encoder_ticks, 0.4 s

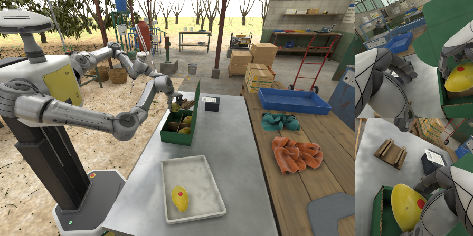R joints 66 8 -56 83 43 -73 31, 665 187 142, -1 -1 -100, 69 72 -2, 62, tips 12 11 134, 26 90 135, 7 88 135, -11 47 60. L joints 47 90 -66 134 22 -46 98, 595 309 219, 27 -24 -93, -96 -8 -26, 75, tips 11 -6 134, 26 -97 136, 7 -96 135, -11 -44 71. Torso joints 721. Base. Camera 651 -770 679, 3 84 -55, 100 -4 -1
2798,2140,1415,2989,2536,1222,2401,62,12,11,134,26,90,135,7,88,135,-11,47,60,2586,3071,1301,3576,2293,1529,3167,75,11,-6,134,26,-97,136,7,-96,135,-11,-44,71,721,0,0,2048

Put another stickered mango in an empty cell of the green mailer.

2807,2119,1412,2946,2529,1248,2393,47,11,23,133,25,82,135,7,84,134,-11,46,60,2586,3071,1301,3575,2294,1529,3167,75,11,-5,134,26,-97,136,7,-96,135,-11,-43,71,721,0,0,2048
